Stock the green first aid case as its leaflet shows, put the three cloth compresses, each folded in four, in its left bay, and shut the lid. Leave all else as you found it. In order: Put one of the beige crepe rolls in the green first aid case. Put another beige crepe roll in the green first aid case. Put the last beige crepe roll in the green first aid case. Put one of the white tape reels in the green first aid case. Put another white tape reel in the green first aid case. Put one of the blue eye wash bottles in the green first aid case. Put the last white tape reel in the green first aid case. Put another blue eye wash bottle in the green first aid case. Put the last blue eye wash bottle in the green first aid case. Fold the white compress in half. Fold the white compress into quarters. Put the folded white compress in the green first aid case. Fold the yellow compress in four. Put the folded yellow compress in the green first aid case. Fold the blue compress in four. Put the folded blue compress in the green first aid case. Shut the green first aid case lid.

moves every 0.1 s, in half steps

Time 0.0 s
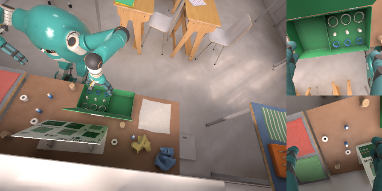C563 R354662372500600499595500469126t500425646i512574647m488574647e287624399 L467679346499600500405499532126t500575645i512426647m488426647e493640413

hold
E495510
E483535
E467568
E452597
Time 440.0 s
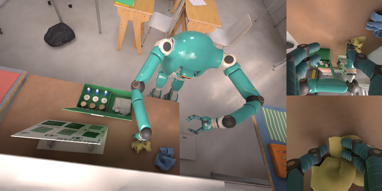C563 R540751285500600500599500489024t500479646i512520647m488519646e525689358 L618708304436577507489500401050t500534646i512467647m488467647e719666339

R500506500m500500501
R500506500
R500506500
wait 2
R500506500
Rt500505500i500495500m500495500
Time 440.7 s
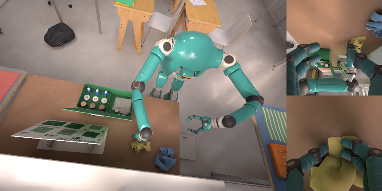C563 R541752285500600500599500489022t500479646i512519647m488518647e525690358 L618708304436577507489500401050t500534646i512467647m488467647e719666339

Ri500495500m500495500
Rt500505500i500495500m500495500
Rt500505500i500495500m500495500
Rt500505500i500494500m500494500
Rt500505500m500494500
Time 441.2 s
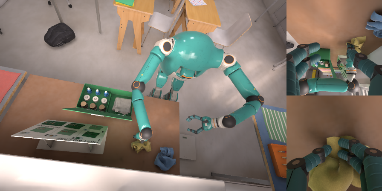C563 R541752284500600500599500489009t500487646i512514647m488512647e526690358 L618708304436577507489500401050t500534646i512467647m488467647e719666339

R494506503t500505500i500494500m500494500
Rt500505500i500498500m500494500
Rt500505500i500498499m500494499
R494506503t500506500m500493500
Rt500506499i500498499m500494499
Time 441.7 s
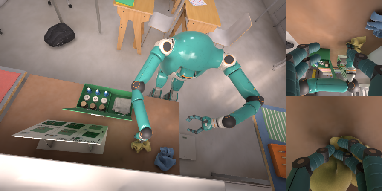C563 R541752285500600500599500489000t500493646i512514647m488505647e525690358 L618708304436577507489500401050t500534646i512467647m488467647e719666339

Rm500497499
Rt500505498i500494499m500496498
Rt500508496i500491498m500494497
Rt500510495i500490497m500492496
R500504500t500509495
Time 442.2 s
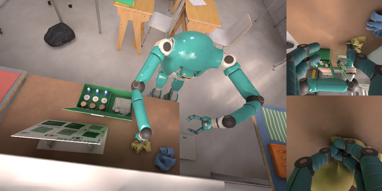C563 R541752285500600500599500489000t500499644i512507645m488503646e525690358 L618708304436577507489500401050t500534646i512467647m488467647e719666339

hold
R498504500
Rt500507497
hold
R498506500
hold
hold
R498504500
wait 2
R498494500
R498484500
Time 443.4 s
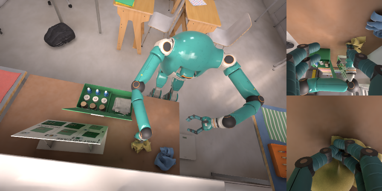C563 R540752285500600500599500489000t500499644i512507645m488503646e525690358 L618708304436577507489500401050t500534646i512467647m488467647e719666339

R504476498m500492497
R508474497m500493497
R508476501t500499499i500501500m500499499
R510478503t500486501i500510501m500512500
R510486501t500483501i500516501m500515500
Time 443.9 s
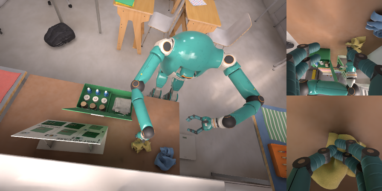C563 R543745285500600500599500489000t500493644i512511646m488507646e524688358 L618708304436577507489500401050t500534646i512467647m488467647e719666339

R508492501t500479501i500515501m500514500
R506498501t500486501m500514501
hold
R500500500m500506500
hold
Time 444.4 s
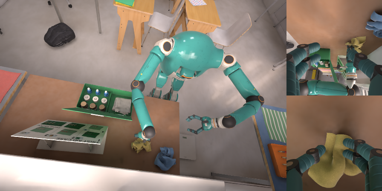C563 R544745285500600500599500489031t500475646i512524647m488523647e524687358 L618708304436577507489500401050t500534646i512467647m488467647e719666339

hold
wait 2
R504502500t500498500i500502500m500502500
R506506497
R510512497
R514516496
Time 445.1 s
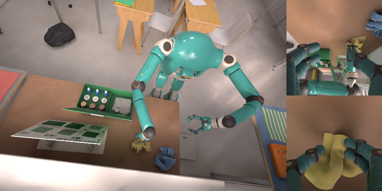C563 R545747285500600500599500489035t500474646i512525647m488525646e526688357 L618708304436577507489500401050t500534646i512467647m488467647e719666339

R510522497
R504524500
R500520500
R500512500
R500506500
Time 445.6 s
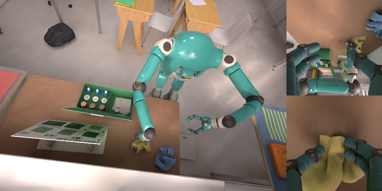C563 R546751284500600500599500489035t500474646i512526647m488525646e528690357 L618708304436577507489500401050t500534646i512467647m488467647e719666339

hold
Rm500501501
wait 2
R500502500
R500504500
R500506500
R500506500
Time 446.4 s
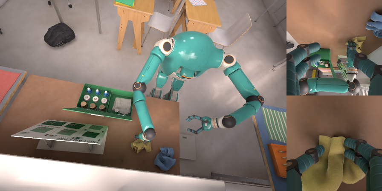C563 R546752284500600500599500489035t500474646i512526647m488526647e528690357 L618708304436577507489500401050t500534646i512467647m488467647e719666339

R500506500
R500506502
Rm500501500
R498506500t500505500i500496500m500496500
Rt500506500i500495500
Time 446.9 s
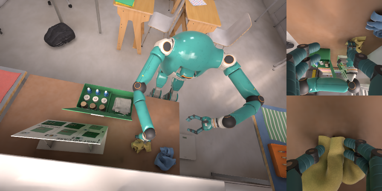C563 R546752284500600500599500489031t500476646i512524647m488524646e528690357 L618708304436577507489500401050t500534646i512467647m488467647e719666339

Rt500506500i500495500
Rt500506500i500495500m500496501
Rt500506500i500495500m500496500
Rt500506500i500495500m500495500
Rt500506500i500495500m500495500
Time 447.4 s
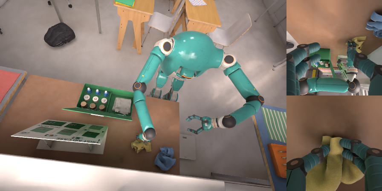C563 R546752284500600499599500489017t500485646i512517647m488521647e528690357 L618708304436577507489500401050t500534646i512467647m488467647e719666339

Rt500506500i500495500m500495500
Rt500506500i500495500m500499500
Rt500506500i500495500
Rt500506500i500494500
Rt500506500i500494500
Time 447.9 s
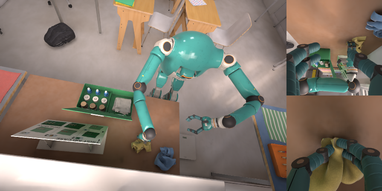C563 R546752284500600499599500489006t500493646i512511647m488521647e528690357 L618708304436577507489500401050t500534646i512467647m488467647e719666339

Rt500506499i500493499
Rt500506499i500493499
Rt500505498i500495498m500497500
Rt500510495i500490496m500492498
Rt500515492i500486494m500488497
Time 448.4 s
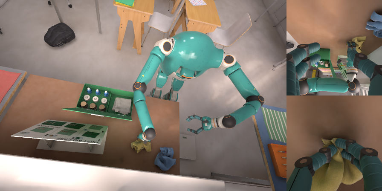C563 R546752284500600500599500489000t500498645i512510648m488518646e528690357 L618708304436577507489500401050t500534646i512467647m488467647e719666339

Rt500515491i500485493m500488496
hold
Rt500513493
Ri500484494
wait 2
R498496502 L502500500
R500484502498498500500 L502500502500500502500
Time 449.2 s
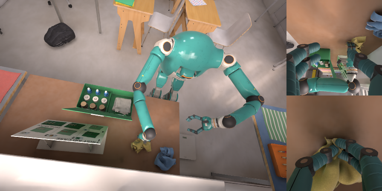C563 R546751284500600500599500489000t500499644i512510648m488513644e528690357 L618708304436577507489500401050t500534646i512467647m488467647e719666339

R506462501496496500500 L506500503501500506500
R511444505496496500500 L508500503501500508500
R513432506494496501500 L510500503501500510500
R515430508494496501500 L513500504501500510500
R520430514494494501500 L513500504501500510500
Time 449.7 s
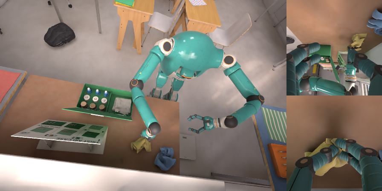C563 R550735286500600494600500493000t500499645i512510648m488512644e522686359 L621707305430571508489500401050t500534646i512467647m488467647e724668342

R525432519494494499500 L511500505501500510500
R527436523494494497500 L511500505501500510500
R527436525492492497500 L511500505501500510500
R530436527492492499500 L513502504501500510500
R530436527494492499500e480466504 L513500504501500510500
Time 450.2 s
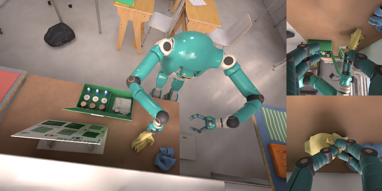C563 R557717293502599486600498500000t500499645i512510648m488512644e517682361 L624707306424564508489500401050t500534646i512467647m488467647e729671345

R530436527494492497500e478456505 L511500505501500512500
R528436527492492497500e480452504 L511500507501500510500
R528438527494492497500e484454504 L511500507501500510500
R530436527494492497500e488462503 L513500504501500510500
R530438529491492495500e489466505 L512502502501500510500
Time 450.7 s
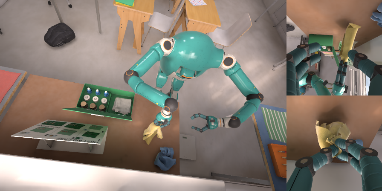C563 R565699301505598479600496508000t500499645i512510648m488512644e512670362 L627707308418556509489500401050t500534646i512467647m488467647e733674349

R530440533491490493500e485460508 L511500505501500510500
R530440533493488493500e487462508 L511500505501500510500
R530442533493488493500t500513493 L511500505501500510500
R530440533493488493500 L513500504501500512500
R531444534493490493500 L511502505501500510500
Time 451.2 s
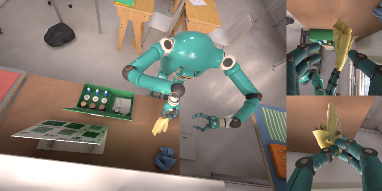C563 R573683310514595473598491519000t500499645i512510648m488512644e509661364 L630707309413548509489500401050t500534646i512467647m488467647e736678353

R528444533491490493500 L511500505501500510500
R526450527493490493500e497470504 L509498505501500508500
R519464520495494495500e495470507 L506500503501500506500
R512478513498496496500e495476507 L504500501500500504500
R505492505e497488504
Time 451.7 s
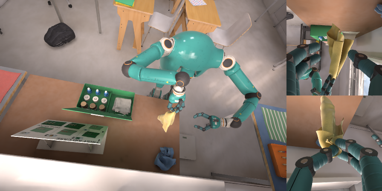C563 R579673316520593469596488526000t500499645i512510648m488512644e508655365 L632707310410543510489500401050t500534646i512467647m488467647e738681356

hold
hold
R500500500
hold
hold
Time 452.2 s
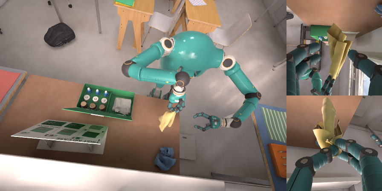C563 R579673316520593469596488526000t500499645i512510648m488512644e508654365 L632707310410543510489500401050t500534646i512467647m488467647e738681356

hold
hold
hold
hold
hold
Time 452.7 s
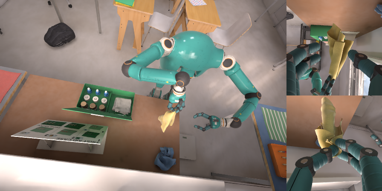C563 R579673316520593469596488526000t500499645i512510648m488512644e508654365 L631707310410543510489500401050t500534646i512467647m488467647e738681356

hold
hold
hold
hold
hold
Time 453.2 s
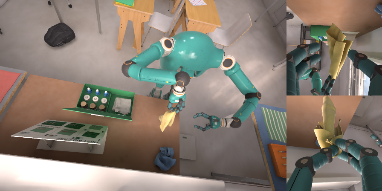C563 R579673316520593469596488526000t500499645i512510648m488512644e508654365 L631707310410543510489500401050t500534646i512467647m488467647e738681356

hold
hold
hold
hold
hold
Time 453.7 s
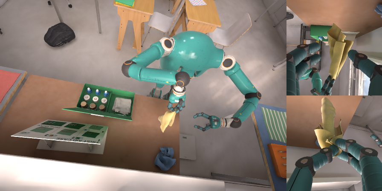C563 R579673316520593469596488526000t500499645i512510648m488512644e508654365 L631707310410543510489500401050t500534646i512467647m488467647e738681356

hold
hold
hold
hold
hold
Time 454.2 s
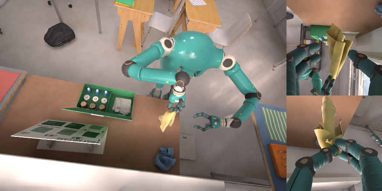C563 R579673316520593469596488526000t500499645i512510648m488512644e508654365 L631707310410543510489500401050t500534646i512467647m488467647e738681356

hold
hold
hold
hold
hold
hold
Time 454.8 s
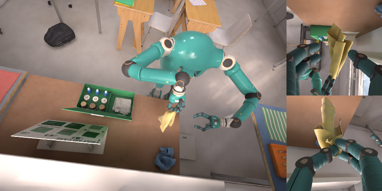C563 R579673316520593469596488526000t500499645i512510648m488512644e508654365 L631707310410543510489500401050t500534646i512467647m488467647e738681356

R500500500500502500500 L498500500
R502500502500506500500 L496500502500498502500
R504500503500512500500 L494500503500496502500
R505500505500518500500 L495498505500494500500
R505498505498522500500 L491498505500494500500
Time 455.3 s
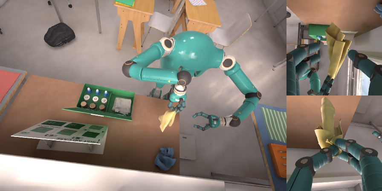C563 R579673317517593467598487515000t500499645i512510648m488512644e509653365 L630706311410542507493500400050t500534646i512467647m488467647e739680357

R507500505498524500500 L489498505500494502500
R507500507500526500500 L489498505500494502500
R507500507500526500500e506478497 L491498505500492502500
R507498505500524500500e504466501 L491498505500492502500
R505498505500524500500 L491498505500492502500
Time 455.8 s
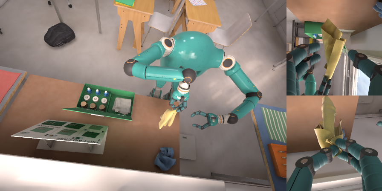C563 R581673319509593464599487492000t500499644i512510648m488512644e510649364 L627706312409540501499500400050t500534646i512467647m488467647e740680357

R505500505500524500500 L491498505498494502500
R507502507500524500500e509482495 L489500505500494500500
R507500507500524500500e510468499 L488498503500492500500
R505498507500524500500e514472496 L489498505500492502500
R505498505500524500500e512474497 L491498505500494502500
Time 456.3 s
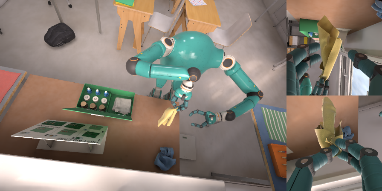C563 R582673321500593463594488469000t500499644i512510648m488512644e513643363 L624706313408539494506500400050t500534646i512467647m488467647e740678357

R507500505500524500500e512472497 L491498505500494502500
R507500505500524500500 L489498505498492500500
R507500505500524500500e516476496 L489498505500492500500e500488496
R507500505500524500500e516470498 L491500505500494502500e499486494
R507498507500524500500 L491498505500494502500e499482494
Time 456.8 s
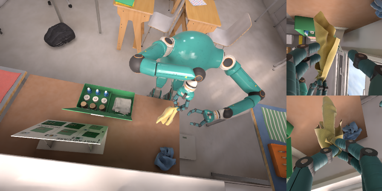C563 R584673322492593464585488448000t500500644i512510648m488512644e517636362 L621705314408538488513500401050t500534646i512467647m488467647e740675356

R507498505500524500500e516478496 L491498505500494502500
R504500503500520500500e512470502 L490498503500494502500
R502500504500514500500 L492498503500496500500
R502500504500510500500 L496498502500496500500
L498500502500498500500
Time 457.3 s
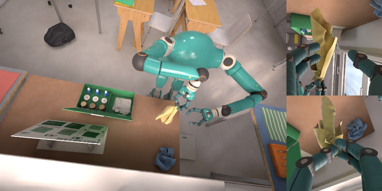C563 R585673323486593466576488436000t500500644i512510648m488512644e520631361 L619705315409538484517500401050t500534646i512467647m488467647e740671355

L500500500
hold
hold
hold
hold
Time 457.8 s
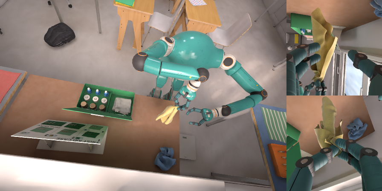C563 R585673323486593465576488436000t500500644i512510648m488512644e521631361 L619705315409538484517500401050t500534646i512467647m488467647e740671355

hold
hold
hold
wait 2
Lt500499500i500501500m500501500
L496502500498500502500t500495500i500505500m500505500
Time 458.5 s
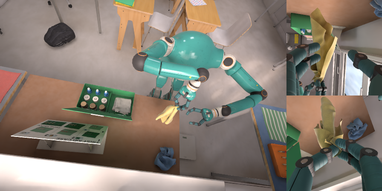C563 R585673323486593465576488436000t500500644i512510648m488512644e521631361 L619705315409537484517500401049t500533646i512467647m488467647e740671355

L490502499494500503500
L479504497491502505500i500505500m500505500
L471506496489502509500t500496499
L467510494487502512500t500499500
L465508492485502512500
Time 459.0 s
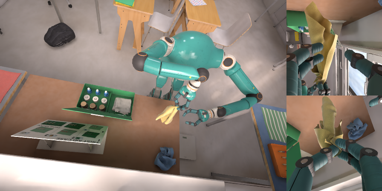C563 R585673323486593465576488436000t500500644i512510648m488512644e521631361 L612707314406529483515491402038t500528645i512473647m488473647e736677353

L465508494483502512500
L465508494483502512500
L463508495483502512500
L463508493485502512500
L463508493487500512500
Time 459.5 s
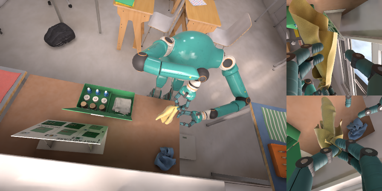C563 R585673323486593465576488436000t500500644i512510648m488512644e521631361 L602708312403516482515479403038t500528646i512473647m488473647e728694353

L463508495489500509500
L463508495493500505500
L463506493496500502500
L463504493
L463504493
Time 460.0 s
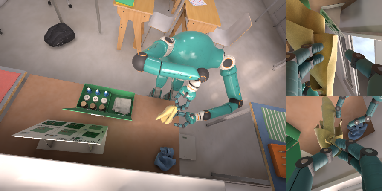C563 R585673323486593465576488436000t500500644i512510648m488512644e521631361 L592710310402511481516474405038t500528646i512473647m488473647e719701350

L465504494500500500500
L469504496
L479504495
L488502498
L494500499
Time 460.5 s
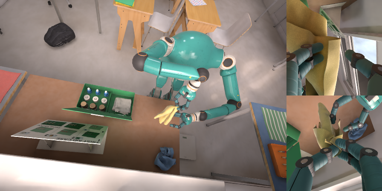C563 R585673323486593465576488436000t500500644i512510648m488512644e521631361 L585710309402511481515474405038t500528646i512473647m488473647e713700346

hold
hold
hold
hold
hold
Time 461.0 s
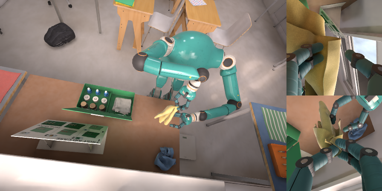C563 R585673323486593465576488437000t500500644i512510648m488512644e521631361 L585711309402511481515474405038t500528646i512473647m488473647e713700346

hold
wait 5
Lt500494500i500505500m500505500
hold
Lt500494500i500505500m500505500
Lt500494500i500505500m500505500
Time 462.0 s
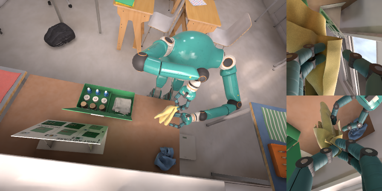C563 R585673323486593465576488436000t500500644i512510648m488512644e521631361 L585711309402511481516474405029t500523646i512477647m488477647e713699346

Lt500494500i500505500m500505500
Lt500494500i500505500m500505500
Lt500494500i500505500m500505500
Lt500494500i500505500m500505500
Lt500494500i500505500m500505500
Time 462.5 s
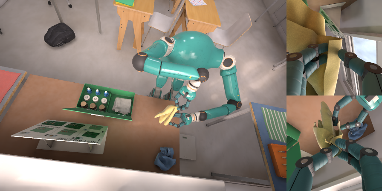C563 R585673323486593465576488436000t500500644i512510648m488512644e521631361 L585711309402511481516474405013t500514646i512484647m488484647e713700346

Lt500494500i500505500m500505500
Lt500494500i500505500m500505500
Lt500494500i500505500m500505500
Lt500494500i500505500m500505500
Lt500494500i500505500m500505500
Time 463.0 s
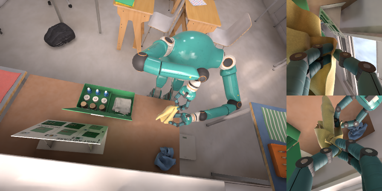C563 R585673323486593465576488436000t500500644i512510648m488512644e521631361 L585711309402511481516474405000t500505646i512491647m488491647e713700346

Li500505500m500505500
Li500507499m500506499
Li500508499m500507499
Li500504498m500504498
Lt500492496i500506497m500506497
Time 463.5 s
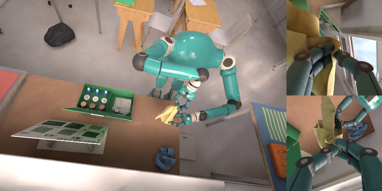C563 R585673323486593465576488436000t500500644i512510648m488512644e521631361 L585710309402511481515474405000t500505648i512493648m488494648e713700346

Lt500488494i500509496m500509496
hold
Li500509496
hold
hold
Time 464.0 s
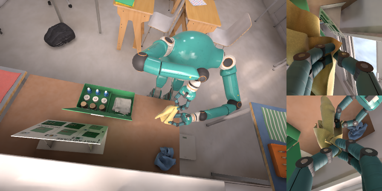C563 R585673323486593465576488436000t500500644i512510648m488512644e521631361 L585711309402511481516474405000t500504647i512493648m488494648e713700346

hold
hold
hold
hold
hold
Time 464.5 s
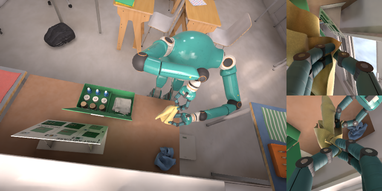C563 R585673323486593465576488436000t500500644i512510648m488512644e521631361 L585711309402511481516474405000t500504647i512494648m488494648e713699346

hold
hold
hold
hold
hold
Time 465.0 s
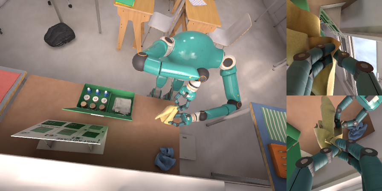C563 R585673323486593465576488436000t500500644i512510648m488512644e521631361 L585711309402511481516474405000t500504647i512494648m488494648e713699346

hold
hold
hold
hold
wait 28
R500498500500496500500 L504496501502502498500
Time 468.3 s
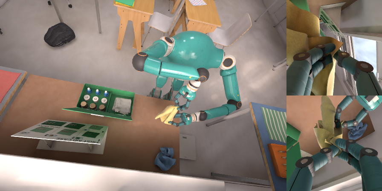C563 R585673323486593465576488436000t500500644i512510648m488512644e521631361 L585711309402511481516474405000t500504647i512494647m488494648e713700346

R500498500500492500500 L510492501505502495500
R500500500500486500500 L518486502511502489500
R500500500500478500500 L527480503516504484500
R500498500500474500500 L532474502520504479500
R500498500500474500500 L535474504521504477500
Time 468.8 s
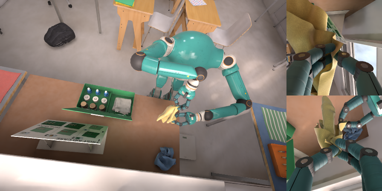C563 R585673323492593464585488449000t500500644i512510648m488512644e518632363 L591707310404524486511484402000t500504647i512494647m488494648e718681341

R500496502500472500500 L534472502519504477500
R500498502500472500500 L535474504519504477500
R500498500502472500500 L533470504517506476500
R500498500502470500500 L531468506513506472500
R500498500502472500500 L531464506506506471500
